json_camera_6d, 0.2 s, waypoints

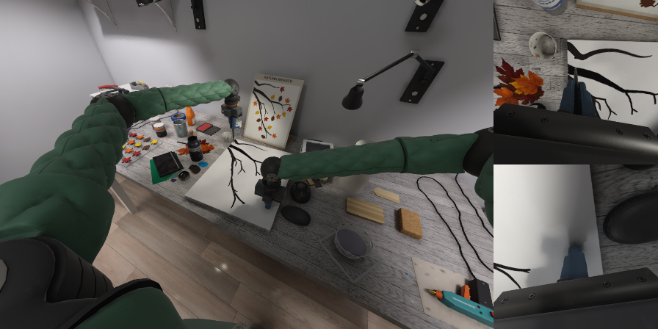R 89 173 722, 0 75 66, 91 27 -31, 0. L -80 -217 984, 0 75 66, 81 39 -44, 7. Base. Head 21 41. Camera 1396, 0 -75 -66
{"right": {"position": [0.089, 0.173, 0.722], "rotation": [0.410, -0.603, 0.685, 0.912, 0.273, -0.306], "gripper": 0.000}, "left": {"position": [-0.080, -0.217, 0.984], "rotation": [0.584, -0.537, 0.609, 0.811, 0.385, -0.439], "gripper": 0.007}, "base": [0.000, 0.000, 0.000], "head": [0.363, 0.710]}

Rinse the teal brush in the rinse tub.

{"right": {"position": [0.090, 0.175, 0.725], "rotation": [0.410, -0.603, 0.685, 0.912, 0.271, -0.308], "gripper": 0.000}, "left": {"position": [-0.092, -0.203, 0.982], "rotation": [0.584, -0.537, 0.609, 0.812, 0.385, -0.439], "gripper": 0.000}, "base": [0.000, 0.000, 0.000], "head": [0.362, 0.710]}
